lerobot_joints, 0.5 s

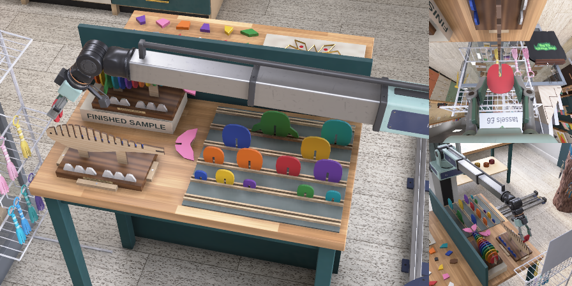R joints -2 94 284 282 0 -57 0, 1209 46 205, 60 2 -80, -4 100 0, 52. Torso joints 654. Base. Camera 412 1236 1384, 20 -68 -70, -97 -25 -4
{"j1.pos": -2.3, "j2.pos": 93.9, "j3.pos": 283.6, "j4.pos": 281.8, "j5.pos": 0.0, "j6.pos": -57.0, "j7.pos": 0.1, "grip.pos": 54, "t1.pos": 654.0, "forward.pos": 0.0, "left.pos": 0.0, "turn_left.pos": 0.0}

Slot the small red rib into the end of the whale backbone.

{"j1.pos": -2.5, "j2.pos": 92.2, "j3.pos": 293.4, "j4.pos": 291.7, "j5.pos": -2.0, "j6.pos": -55.3, "j7.pos": 2.9, "grip.pos": 45, "t1.pos": 654.0, "forward.pos": 0.0, "left.pos": 0.2, "turn_left.pos": 0.0}
